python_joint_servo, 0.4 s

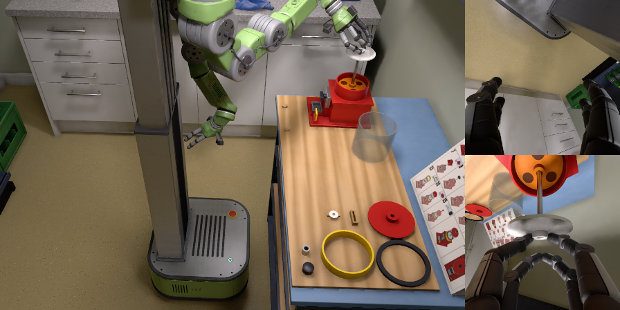R joints -54 34 48 22 -14 -116 25, 584 166 1166, 68 -40 -61, 51 86 1, 20, tips 18 -21 147, 18 15 147, -18 5 146, -18 -7 146. L joints -3 -42 39 30 147 66 -152, -2 258 611, -44 24 -87, -80 -55 25, 126, tips 18 74 147, 18 -74 147, -18 -74 147, -18 74 147. Torso joints 825. Base. Camera 176 -1187 1939, -2 71 -70, 100 4 1
right.servo_j([-0.949, 0.586, 0.834, 0.392, -0.243, -2.021, 0.440])
right.gripper.move(0.020)
right.move_thumb(0.018, -0.021, 0.147)
right.move_index(0.018, 0.015, 0.147)
right.move_middle(-0.018, 0.005, 0.146)
right.move_ring(-0.018, -0.007, 0.146)
left.servo_j([-0.051, -0.728, 0.684, 0.529, 2.562, 1.148, -2.657])
left.gripper.move(0.126)
left.move_thumb(0.018, 0.074, 0.147)
left.move_index(0.018, -0.074, 0.147)
left.move_middle(-0.018, -0.074, 0.147)
left.move_ring(-0.018, 0.074, 0.147)
torso.move(0.825)
base.move(0.000, 0.000, 0.000)

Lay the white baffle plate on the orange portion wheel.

right.servo_j([-0.949, 0.566, 0.723, 0.375, -0.307, -1.891, 0.489])
right.gripper.move(0.005)
right.move_thumb(0.018, -0.014, 0.145)
right.move_index(0.018, 0.005, 0.144)
right.move_middle(-0.018, -0.003, 0.143)
right.move_ring(-0.018, 0.002, 0.142)
left.servo_j([-0.055, -0.728, 0.684, 0.529, 2.564, 1.149, -2.656])
